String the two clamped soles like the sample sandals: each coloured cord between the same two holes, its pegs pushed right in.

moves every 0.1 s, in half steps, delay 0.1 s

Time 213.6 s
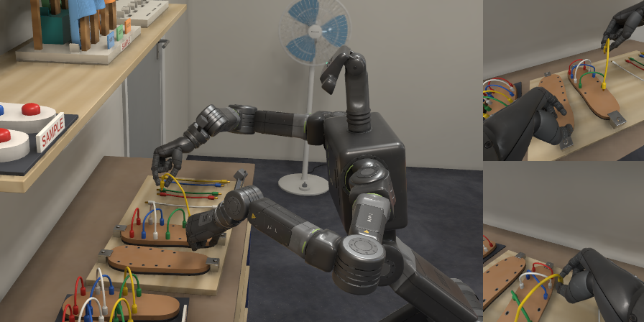C521 R452688688486585450401490511001t515535624i516558625m507545565r490542557l479541552e506671784 L483703635505588547599500489010t515471624i515436625m507456574r490459566l479461560e564672558

R527526465484518488500
R528540473487512490500e496524481
R524550483493508493500
R521554491496504497500
R516554498498502498500
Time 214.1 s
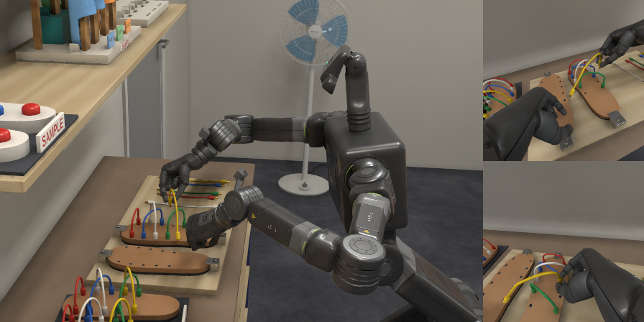C521 R458697680487581442403501524001t515535624i516558625m507545565r490542557l479541552e504677778 L483703635505588547599500489010t515471624i515436625m507456574r490459566l479461560e564672558

R512546502
R508534501
R504520501
R502508500
hold
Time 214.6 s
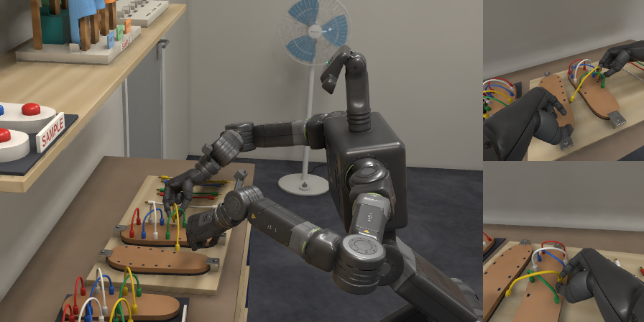C521 R460707680487580442403502524001t515535624i516558625m507545565r490542557l479541552e506684778 L483703635505588547599500489010t515471624i515436625m507456574r490459566l479461560e564672558

R502498502
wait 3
R501496504
hold
hold
R500498502
R498500502
